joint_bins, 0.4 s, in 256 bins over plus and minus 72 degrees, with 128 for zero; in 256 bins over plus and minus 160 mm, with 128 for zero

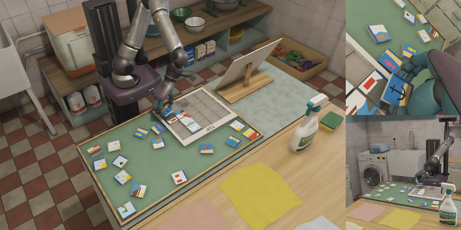R joints -92 36 -86 118 -6 55 89, 408 18 65, 2 -5 -100, 21 -98 6, 45, tips 14 16 124, 24 76 126, 6 76 125, -10 43 56, -22 42 51. Torso joints 511. Base. Camera 1216 -446 950, -60 37 -70, 57 82 -5

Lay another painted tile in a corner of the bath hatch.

130 133 130 128 134 134 135 80 128 128 128 128 128 128 128 128 128 128 128 128 128 128 128 128 128 128 128
